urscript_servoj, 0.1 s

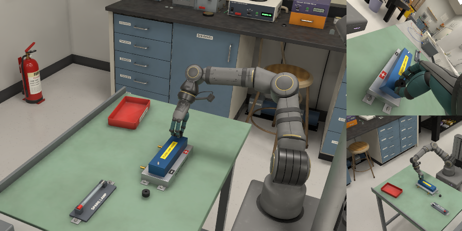R joints -103 -52 -101 88 -14 75 -83, 456 -93 87, 1 0 -100, 17 99 0, 17, tips 13 23 104, 18 53 105, 3 52 105. Torso joints 467. Base. Camera 43 1015 842, 32 -80 -50, -92 -40 5
servoj([-1.7891, -0.9048, -1.7632, 1.5418, -0.2450, 1.3124, -1.4562])
rq_move(201)
set_thumb([0.013, 0.023, 0.104])
set_index([0.018, 0.053, 0.105])
set_middle([0.003, 0.052, 0.105])
set_torso([0.467])
set_base([0.000, 0.000, 0.0000])

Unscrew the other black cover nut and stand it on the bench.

servoj([-2.0303, -1.0269, -1.8009, 1.2778, -0.3591, 1.6890, -1.7964])
rq_move(249)
set_thumb([0.013, 0.036, 0.101])
set_index([0.017, 0.045, 0.102])
set_middle([0.003, 0.047, 0.103])
set_base([0.000, 0.000, -0.0002])
